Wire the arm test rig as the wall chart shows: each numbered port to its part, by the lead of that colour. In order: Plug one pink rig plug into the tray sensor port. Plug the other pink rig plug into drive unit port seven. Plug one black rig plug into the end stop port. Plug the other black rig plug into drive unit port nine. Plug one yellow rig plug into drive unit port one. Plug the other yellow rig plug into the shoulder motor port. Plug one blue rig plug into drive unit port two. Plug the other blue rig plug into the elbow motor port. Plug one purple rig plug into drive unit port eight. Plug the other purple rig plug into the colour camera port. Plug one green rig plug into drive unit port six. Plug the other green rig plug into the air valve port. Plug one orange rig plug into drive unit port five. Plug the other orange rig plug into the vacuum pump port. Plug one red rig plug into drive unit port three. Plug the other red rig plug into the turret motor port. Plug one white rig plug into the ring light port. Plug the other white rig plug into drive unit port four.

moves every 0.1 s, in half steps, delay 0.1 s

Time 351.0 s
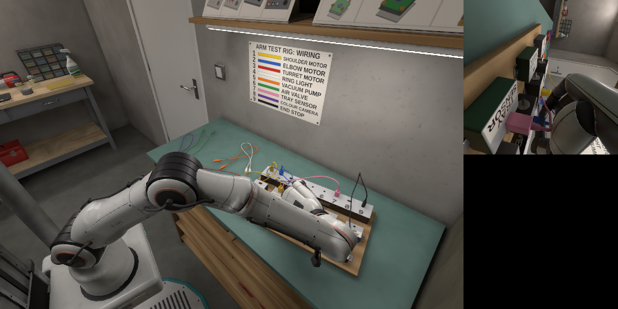C537 R554662397546549574418492557000t522551654i525582657m509564589r485561580l469559572e465576336

R504508498
hold
hold
R499502498i504479488m500499501
R497498499500500500500t503512494i503487492m500498505r500498503l501498503
R497498499t502500498i500500497m500499508r501495506l501498504
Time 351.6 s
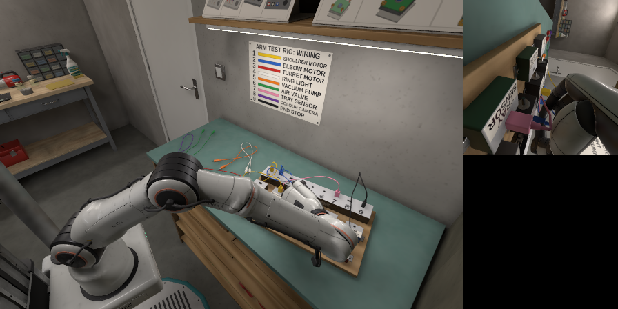C537 R555662398546549574418492557000t523551654i526582657m509564589r485561580l469559572e465577336

Rt500493500i497507499m500498512r501497512l501498507
Rt501492501i498507500m500498511l501499506
R495496496t501493502i499506501m500498506r500500506
R489484488t500497501i499502501m500500503r500500503l500500502
R484470479t500501500m500501502l500500502
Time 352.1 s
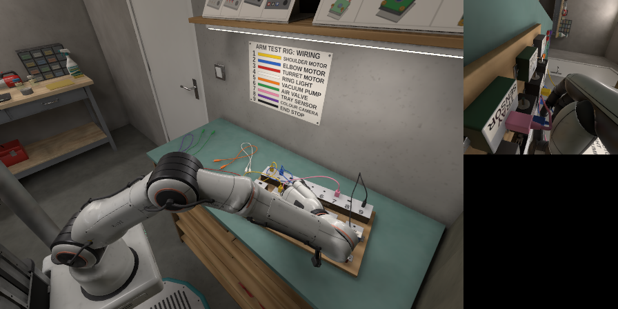C537 R555662397546549574418491557010t524544655i525589656m509561603r486557592l470556581e465576336

R483448475t500501500i500499500l500500502
R482434478497496499500l500500502
R488432486490486489500l500500502
R497442495481472481500l501499502
R501462502473462474500
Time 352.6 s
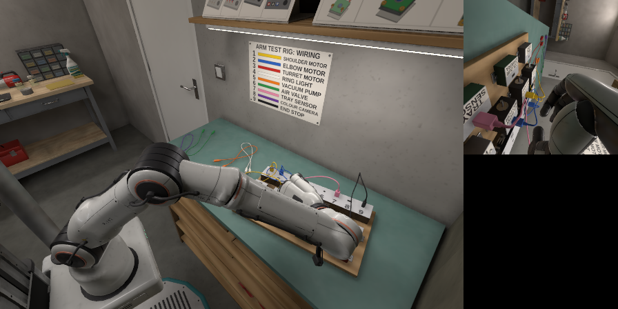C537 R551648391545549574416496553010t524544655i525590657m509561605r486557594l469556583e459568334

R501480502468458469500
R500488504466456470500
R502486504463456472500
R503486505462456475500
R501488506462454475500
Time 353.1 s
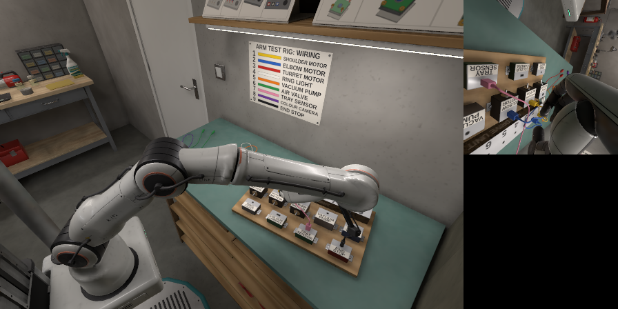C537 R551643391531561573406531514010t524544655i525590657m509561605r486557594l470555585e460570340

R501488506460456476500
R500486509457456477500
R500486509456458480500
R500488509455460483500
R498486510451460485500
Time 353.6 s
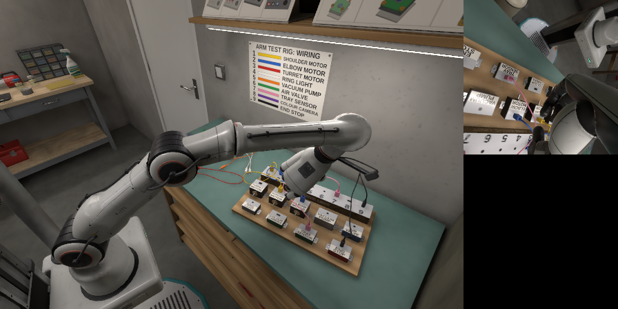C537 R551640391518580557420546461010t524544655i525590657m509561605r486557594l470555585e461573352

R498486513451462487500
R498488513449464488500
R498490513450466490500
R497492511455472492500
R497492508459478494500
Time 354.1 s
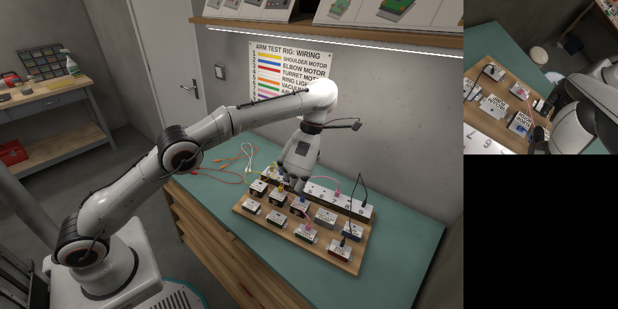C537 R551637392514596523447527420010t524544655i525590657m509561605r486557594l470555585e461578367

R497494506464482496500
R497498506471486497500
R497498504480490497500
R496498502486494498500
hold
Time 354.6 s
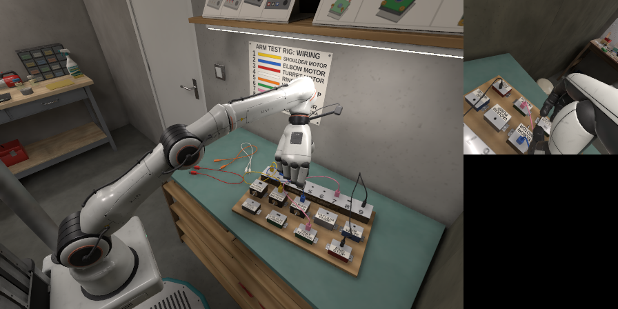C537 R551635392516599497462503408010t524544655i525590657m509561605r486557594l470555585e459582376

hold
hold
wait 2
R498500496
hold
hold
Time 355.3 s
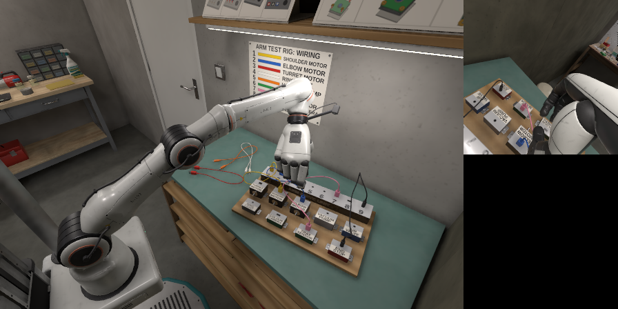C537 R551635392516598494462500407010t524544655i525590657m509561605r486557594l470555585e459583377

R498498496
hold
hold
B504501500
B517503500
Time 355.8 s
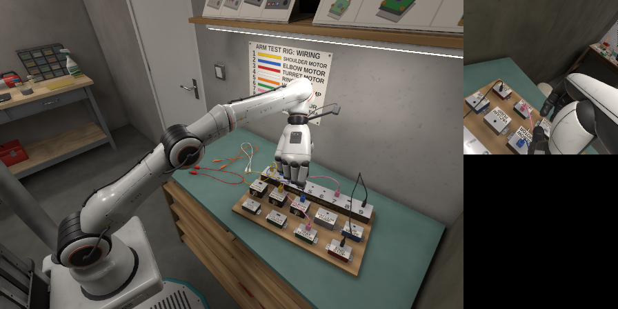C537 R551635392516598494462500407010t524544655i525590657m509561605r486557594l470555585e459583377

B532506500
B542509500
B542509500
B534507501
B519503501
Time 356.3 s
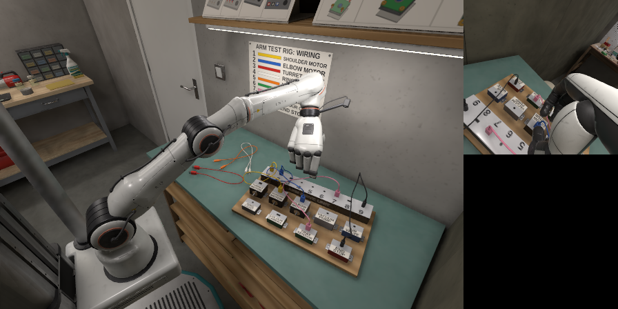C537 R565636405516599493462500407010t524544655i525590657m509561605r486557594l470555585e472583389

hold
hold
hold
hold
hold
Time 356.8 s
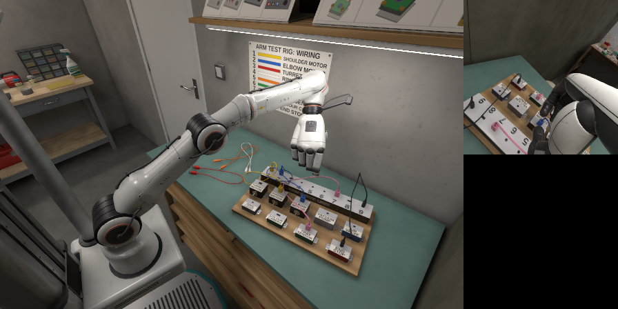C537 R567635407516598494463500407010t524544655i525590657m509561605r486557594l470555585e475583392

hold
Ri500499500
R488494504503494505500t500501499i500498499
R479490511506486511500t500504498i501495498m500500498r499500498l500500498
R471486517507478517500t500501499i500498499m500501500r499500500l500500499
R462484522509474522500i500500501l500500501
